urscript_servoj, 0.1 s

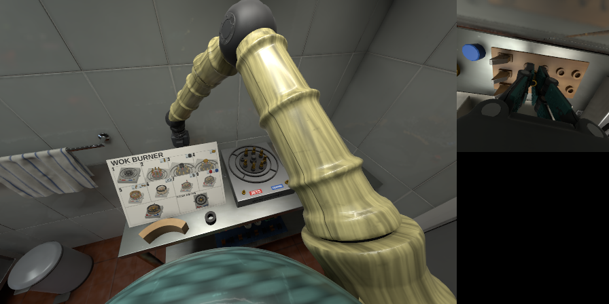R joints 124 -10 29 85 -27 -44 47, 771 131 79, 0 0 -100, -2 -100 0, 8. Torso joints 677. Base. Camera 131 -12 680, 72 -11 -69, -16 -99 0
servoj([2.1658, -0.1775, 0.5104, 1.4835, -0.4761, -0.7667, 0.8130])
rq_move(237)
set_torso([0.677])
set_base([0.000, 0.000, 0.0000])

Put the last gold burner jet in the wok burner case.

servoj([2.1951, -0.1116, 0.4960, 1.5295, -0.4894, -0.7695, 0.7758])
rq_move(255)
set_base([0.000, 0.000, -0.0002])
